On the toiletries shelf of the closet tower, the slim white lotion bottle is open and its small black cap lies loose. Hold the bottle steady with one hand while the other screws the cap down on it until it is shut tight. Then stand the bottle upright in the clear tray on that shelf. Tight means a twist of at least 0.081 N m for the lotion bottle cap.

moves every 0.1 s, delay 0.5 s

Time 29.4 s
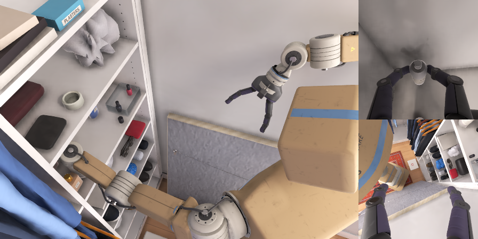C554 R558661375461590482427481566126t500426646i500574647e647599386 L357690367419547534538500592030t500524645i500477646e461686318

L525496529502508503500e508507506
L528496525501508502500
L531495523501508502500
L532495522501508501500
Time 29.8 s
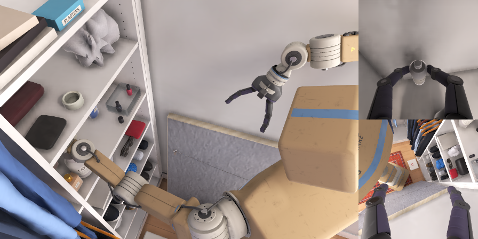C554 R558661375461590482427481566126t500426646i500574647e647599386 L363687379418537544547500588030t500524645i500477646e466691321

L532495520501507501500
L534497514500506500500
L536499506499506499500
L539501500498505497500
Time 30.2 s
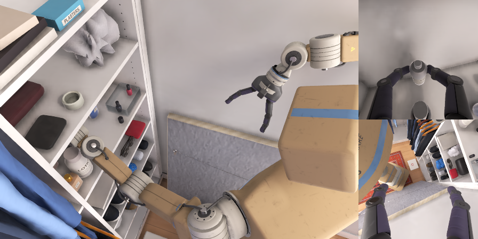C554 R558661375461590482427481566126t500426646i500574647e647599386 L374685390423534554557500582030t500524645i500477646e470696324

L538502496497504497500
L539502494497504497500
L539503494497504496500
L537506492495504494500
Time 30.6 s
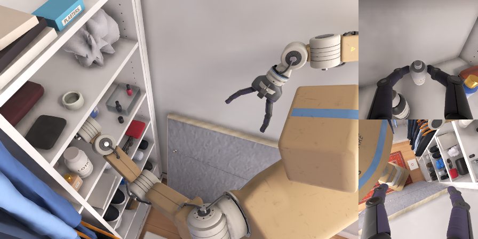C554 R558661375461590482427481566126t500426646i500574647e647599386 L388685397428534561564500576030t500524645i500477646e476701326

L533508490492503492500
L527509488491502491500
L521509488491500490500
L517508490492500491500
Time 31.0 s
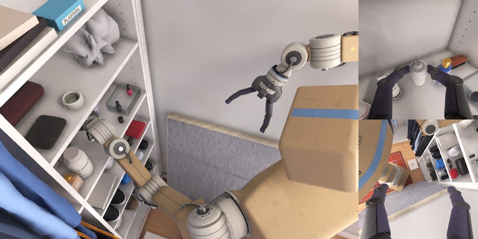C554 R558661375461590482427481566126t500426646i500574647e647599386 L404686395433539563569500573030t500524645i500477646e482708324

L513506492493500494500
L508503495496500497500
hold
L502498499500500499500
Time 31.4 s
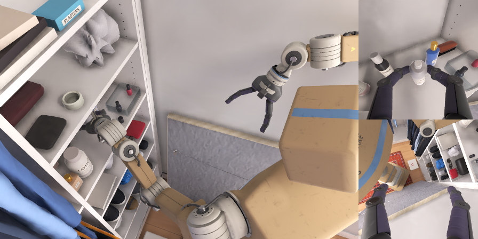C554 R558661375461590482427481566126t500426646i500574647e647599386 L415691390440554560571500571030t500524645i500477647e483709324

hold
hold
hold
hold
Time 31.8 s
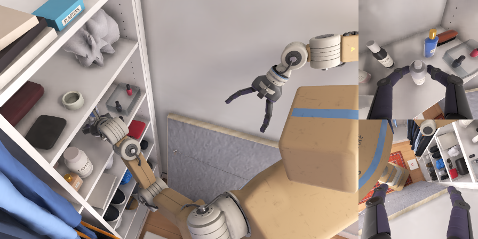C554 R558661375461590482427481566126t500426646i500574647e647599386 L418693388443561556570501571030t500524645i500477647e482709323

L500499499
L500500500
hold
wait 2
L501500499
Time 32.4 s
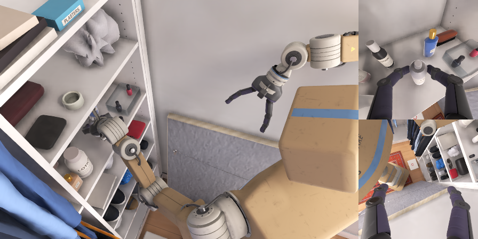C554 R558661375460590482427481566126t500426646i500574647e647599386 L418693388444561556571500571030t500524645i500477647e482708324

L501502499
L502504499
L502505499
L502505499
L502504499
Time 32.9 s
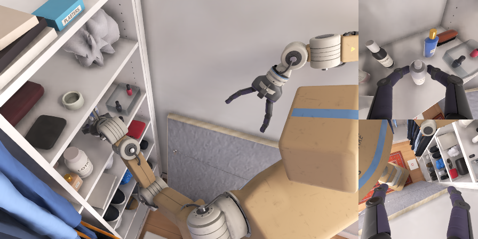C554 R558661375460590482427481566126t500426646i500574647e647599386 L418693388444561556571500571030t500524645i500477647e482708324

L502504499
L501504500
L501504500
L502503499
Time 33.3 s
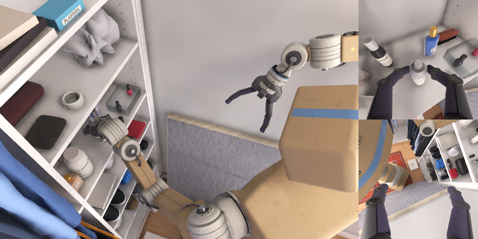C554 R558661375460590482427481566126t500426646i500574647e647599386 L418696388444561556571500571030t500524645i500477647e483710323

L502502499
L502502499
L502502499
L502502499
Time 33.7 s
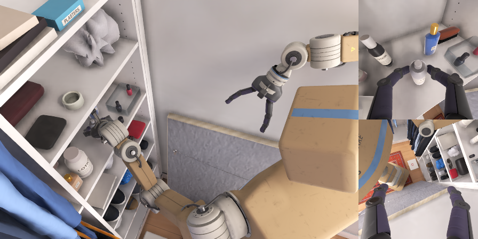C554 R558661375460590482427481566126t500426646i500574647e647599386 L418698388444561556571500571030t500524645i500477647e483711322

L501502499
L501499499
hold
hold
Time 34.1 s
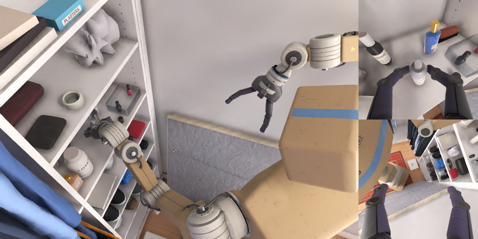C554 R558661375460590482427481566126t500426646i500574647e647599386 L418699388444561556571500571030t500524645i500477646e484712322

hold
hold
hold
Lt500489497i500518494
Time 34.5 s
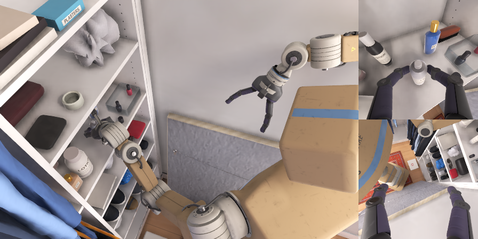C554 R558661375460590482427481566126t500426646i500574647e647599386 L418699388444561556571500571030t500524645i500477646e484712322

Lt500497499i500504499
Lt500501500i500499500
Lt500503500i500497500
Lt500506500i500493500
Lt500509500i500490500
Lt500506500i500493500
Li500497500
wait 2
